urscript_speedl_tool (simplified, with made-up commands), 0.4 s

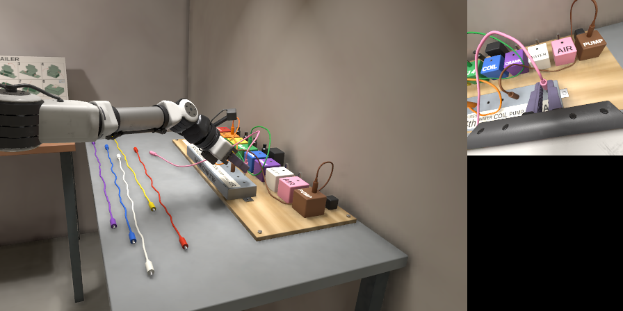R 45 347 910, 70 64 31, 40 1 -92, 11. Base. Camera 443, 2 33 94, 100 -6 0

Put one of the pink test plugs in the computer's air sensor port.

speedl(in_tool([-0.018, -0.001, 0.017, 0.00, 0.00, 0.00]), a=5)
rq_move(255)
set_base([0.000, 0.000, 0.000])
